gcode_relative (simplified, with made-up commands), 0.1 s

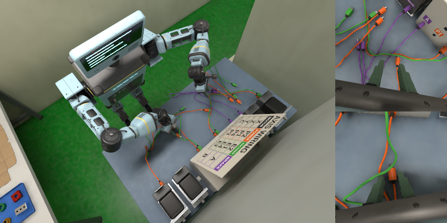R 482 80 56, 46 18 -87, 38 -93 1, 31. L 448 378 172, 34 24 -91, 58 -82 0, 31. Base. Camera 800 -163 1198, -37 23 -90, 64 76 -7

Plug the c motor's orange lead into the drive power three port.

T1 G91 G1 X0.9 Y-0.3 Z-3.8 A0.0 B0.0 C-1.0 S30.8
